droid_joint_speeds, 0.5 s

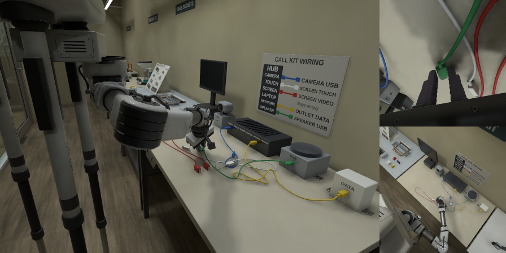R joints 80 91 -107 139 85 -44 -60, 590 57 22, 22 53 -82, -84 -33 -43, 19. Torso joints 608. Base. Camera 331 -759 425, 23 91 -34, 97 -24 2

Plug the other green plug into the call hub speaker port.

[-0.40, 0.13, 0.08, -0.35, 0.61, -0.44, 0.03, 0.83, -0.001, 0.000, 0.000, 0.000]
